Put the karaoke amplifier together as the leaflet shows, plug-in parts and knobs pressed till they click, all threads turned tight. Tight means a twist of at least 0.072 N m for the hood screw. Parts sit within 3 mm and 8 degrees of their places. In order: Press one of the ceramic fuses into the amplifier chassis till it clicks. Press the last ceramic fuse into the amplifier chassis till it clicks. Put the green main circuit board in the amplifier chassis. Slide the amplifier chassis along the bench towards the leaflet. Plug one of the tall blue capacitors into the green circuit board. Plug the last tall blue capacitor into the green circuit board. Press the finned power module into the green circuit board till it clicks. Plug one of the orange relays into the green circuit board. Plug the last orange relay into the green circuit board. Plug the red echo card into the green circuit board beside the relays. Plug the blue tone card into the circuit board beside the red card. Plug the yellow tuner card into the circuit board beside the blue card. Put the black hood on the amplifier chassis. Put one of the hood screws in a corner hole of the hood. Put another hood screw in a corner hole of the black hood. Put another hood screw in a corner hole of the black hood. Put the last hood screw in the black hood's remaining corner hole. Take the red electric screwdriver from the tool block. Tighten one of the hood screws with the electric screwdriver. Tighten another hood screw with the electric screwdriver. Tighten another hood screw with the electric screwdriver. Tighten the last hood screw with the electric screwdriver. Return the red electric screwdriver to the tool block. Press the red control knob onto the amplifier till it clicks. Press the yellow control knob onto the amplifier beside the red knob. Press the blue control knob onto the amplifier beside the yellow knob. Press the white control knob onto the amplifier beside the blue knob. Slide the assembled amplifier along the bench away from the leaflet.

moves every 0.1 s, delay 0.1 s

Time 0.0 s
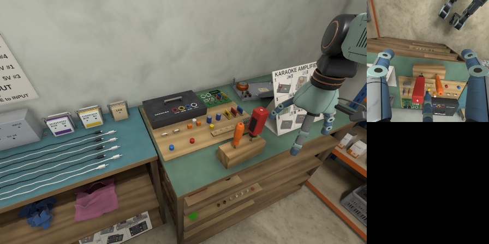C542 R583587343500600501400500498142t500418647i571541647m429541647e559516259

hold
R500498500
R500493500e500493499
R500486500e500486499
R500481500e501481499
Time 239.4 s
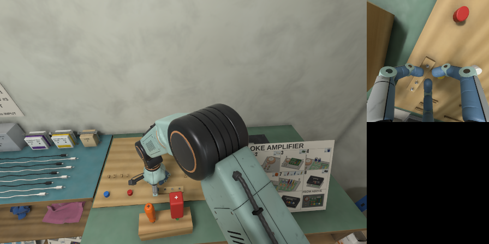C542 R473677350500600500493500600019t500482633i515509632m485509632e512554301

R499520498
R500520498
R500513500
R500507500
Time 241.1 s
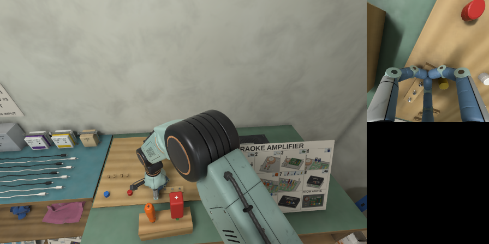C542 R473685350500600500492500600004t500490632i509505632m491505632e510559304

hold
R500497500
R500492500
R500489500
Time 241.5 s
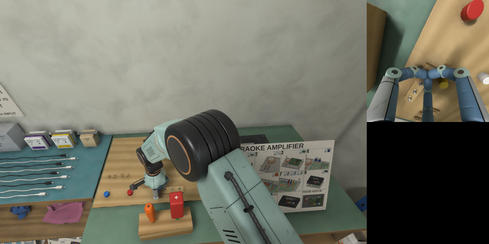C542 R473683349500600500492500600003t500491632i508505633m492505633e511558303

R500487500i495497496m505497496
R502483502t500504497i494496495m506496495
R505477507
R514475517t500506496i493496494m507496494
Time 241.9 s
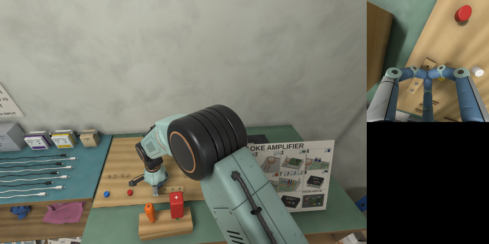C542 R474676351500600500492500600003t500491632i508504633m492505633e513553301

R525477527499502500500i492495494m508495494
R536481534499503500500
R545484539499503500500
R551488536499503500500
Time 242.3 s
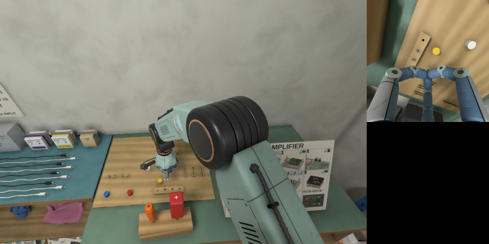C542 R489667365500600499496501600003t500491633i508504633m492505633e522551305

R555492531499503500500
R558494523499503499500
R561496517499503499500
R562498510499503499500
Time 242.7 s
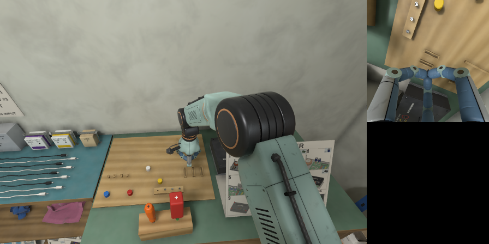C542 R514664376500600497500503600003t500491633i508504633m492505633e535551310

R562501504500503499500
R558503498500503499500
R550504494499502500500
R536504494
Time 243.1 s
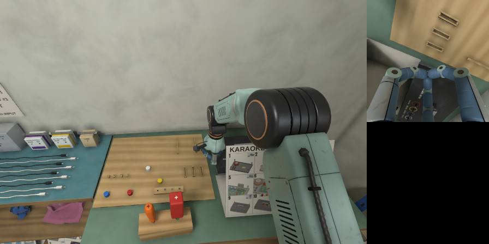C542 R539665376500600496504504600003t500491633i508504633m492505633e548549310

R522505495500501499500
R511504497
hold
hold
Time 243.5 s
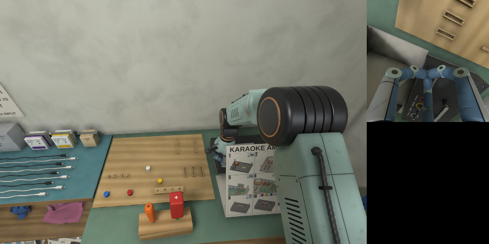C542 R546666375500600496505504600003t500491633i508504633m492505633e551548310

hold
R499503500
R499506500
R499507500
R500506500
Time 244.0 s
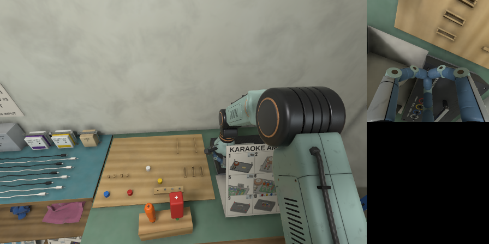C542 R545668375500600496505504600003t500491633i508504633m492505633e550550311

R500506500
R500506500
hold
hold
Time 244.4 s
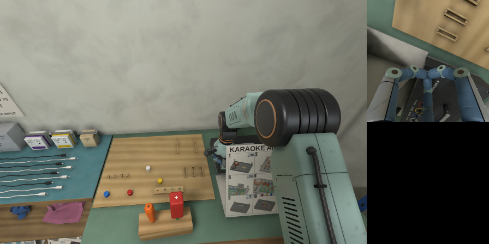C542 R545671375500600496505504600003t500491633i508504633m492505633e550551312

hold
R500502500
R500503500t500505496i494496495m506496495
Rt500502499i498499499m502498499
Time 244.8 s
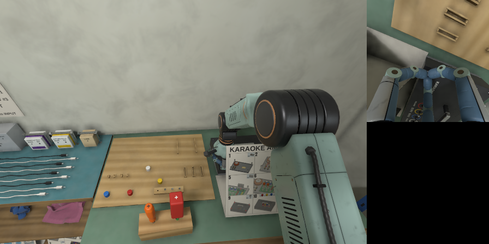C542 R545671375500600496505504600003t500491633i508504633m492505633e550551312

R501501500t500499500i501501500m499501500
Rt500496500i503502500m497502500
R500500500t500494500i505503500m495503500
Rt500494500i505503500m495503500
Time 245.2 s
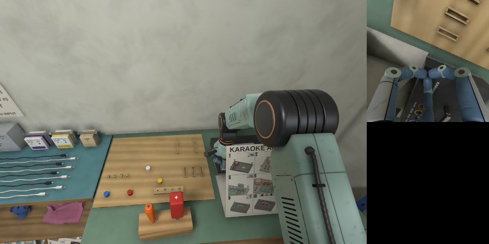C542 R545672375500600496505504600011t500486633i512506633m488507633e550551312

hold
hold
hold
hold
R500491500
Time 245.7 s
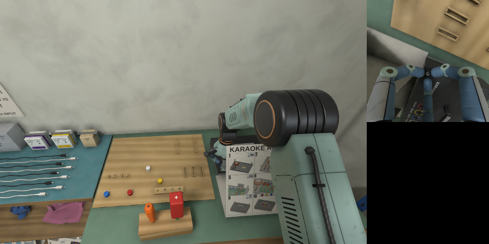C542 R545672375500600496505504600016t500484632i514508633m486508633e550551312

R499482500
R496483500500501500500
R491490502500503500500t500499500i501501500m499501500
R480497505500507500500
